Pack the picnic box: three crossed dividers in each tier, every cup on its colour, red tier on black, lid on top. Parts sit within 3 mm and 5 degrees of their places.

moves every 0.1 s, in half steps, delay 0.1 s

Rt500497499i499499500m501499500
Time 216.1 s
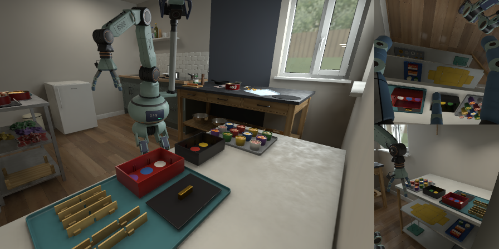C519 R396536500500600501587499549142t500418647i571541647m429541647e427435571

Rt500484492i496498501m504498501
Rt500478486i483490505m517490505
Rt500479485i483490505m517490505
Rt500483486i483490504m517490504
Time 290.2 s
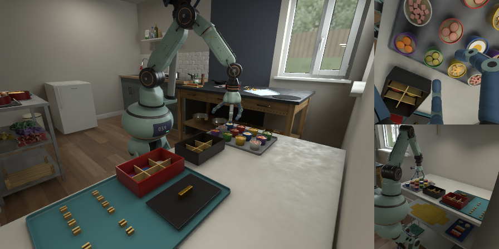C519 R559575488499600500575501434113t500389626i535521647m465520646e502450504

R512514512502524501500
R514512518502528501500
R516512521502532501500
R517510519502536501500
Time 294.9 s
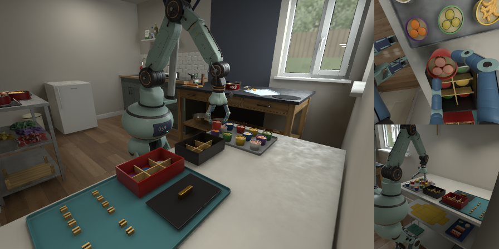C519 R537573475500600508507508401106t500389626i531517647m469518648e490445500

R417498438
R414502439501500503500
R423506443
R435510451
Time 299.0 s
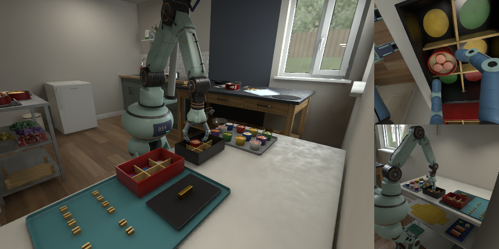C519 R511587454496599510507510401113t500389626i536521646m464521647e486451484

R560474536498548499500
R562486537498554499500
R560492536498556499500
R559494535499556497500
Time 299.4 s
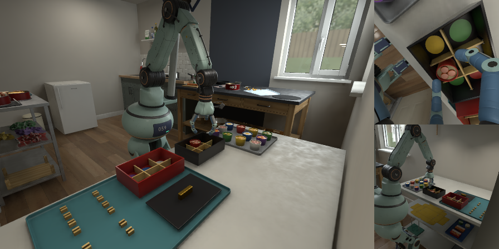C519 R523581461499600509473508404113t500389626i536521646m464521647e488448490

R557498534499556497500
R555500533498556499500
R555500533498556499500
R557502534498556499500
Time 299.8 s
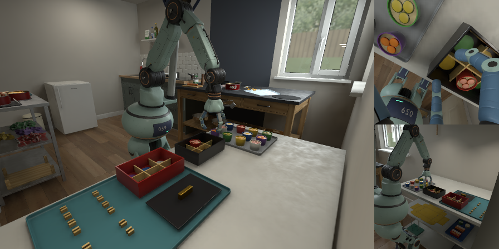C519 R536581469502600507436507424113t500389626i536521646m464520647e492448494

R559506535500556500500
R560508536500554500500
R559512535498550499500
R553516532498544499500
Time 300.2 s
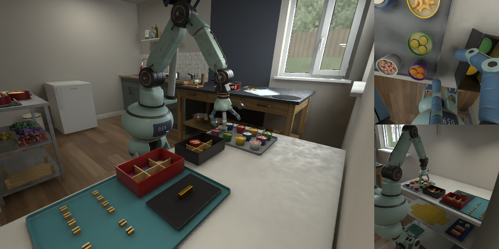C519 R549582476504600504410505457113t500389626i536521646m464520647e498450498

R541522524500534500500
R525526517500522500500
R510516507500510500500
R504506502
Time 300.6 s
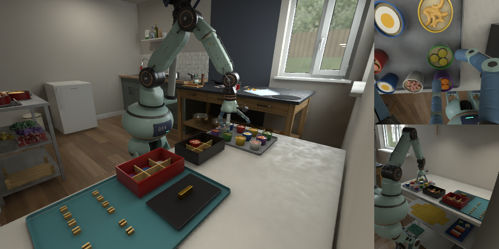C519 R558586482504600502402504481113t500389626i536521646m464520647e505455499

hold
hold
R503512499
R504524497
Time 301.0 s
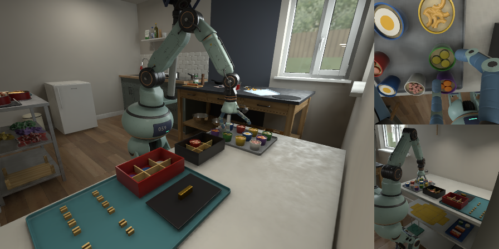C519 R558587482504600502402504482113t500389626i536521646m464520647e506455499

R504530497
R503526499
R500516500
hold
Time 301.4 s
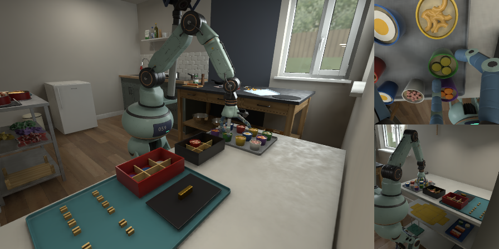C519 R559593482504600502402504482113t500389626i536521646m464520647e509459498

hold
hold
Ri494497500m506497500
hold
Ri494497500m505497500
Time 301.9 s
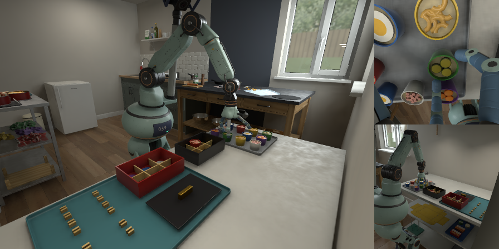C519 R559593482504600502402505482112t500389626i535520647m465520647e509459497

Ri494497500m505497500
Ri494497500m507496499
Ri493498499m509497498
Ri491498498m510498498
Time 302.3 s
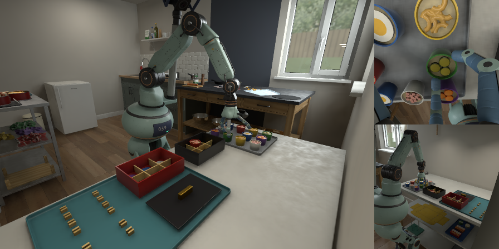C519 R559593482504600502402505482106t500389626i532517647m468516647e509459497

R500502500i490499498m510500498
Ri489500498m511501498
hold
hold
R500480500
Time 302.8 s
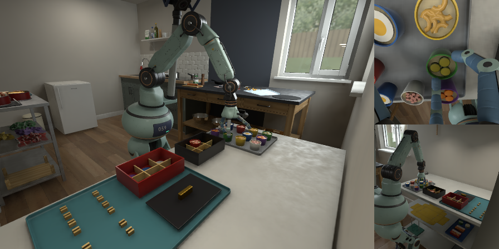C519 R559593482504600502402505482106t500389626i531517647m469517647e509459497

R498458499
R493440492499500497500
R484430479499502497500
R464434454501506498500
